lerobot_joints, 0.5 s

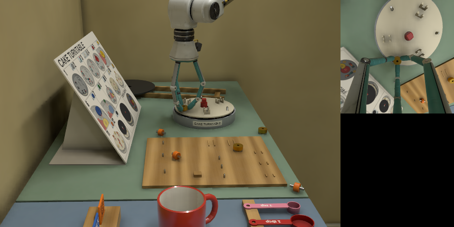R joints 73 85 -90 115 80 -75 -62, 434 -492 55, 0 0 -100, -6 100 0, 20, tips 0 -16 199, 14 8 199, -14 9 199. Torso joints 418. Base. Camera 910 558 459, -36 -87 -35, -92 38 -1
{"j1.pos": 73.1, "j2.pos": 84.6, "j3.pos": -90.0, "j4.pos": 115.1, "j5.pos": 80.4, "j6.pos": -74.9, "j7.pos": -61.7, "grip.pos": 11, "thumb_x.pos": 0.0, "thumb_y.pos": -15.8, "thumb_z.pos": 198.9, "index_x.pos": 14.2, "index_y.pos": 8.4, "index_z.pos": 198.9, "middle_x.pos": -14.0, "middle_y.pos": 9.2, "middle_z.pos": 199.4, "t1.pos": 417.5, "forward.pos": 0.0, "left.pos": 0.0, "turn_left.pos": 0.0}

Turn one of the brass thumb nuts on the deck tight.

{"j1.pos": 72.0, "j2.pos": 84.5, "j3.pos": -88.7, "j4.pos": 115.0, "j5.pos": 80.5, "j6.pos": -75.3, "j7.pos": 13.4, "grip.pos": 3, "thumb_x.pos": 0.0, "thumb_y.pos": -5.2, "thumb_z.pos": 195.9, "index_x.pos": 2.4, "index_y.pos": 2.2, "index_z.pos": 194.8, "middle_x.pos": -1.1, "middle_y.pos": -1.9, "middle_z.pos": 194.3, "t1.pos": 417.5, "forward.pos": 0.1, "left.pos": -0.1, "turn_left.pos": 0.0}
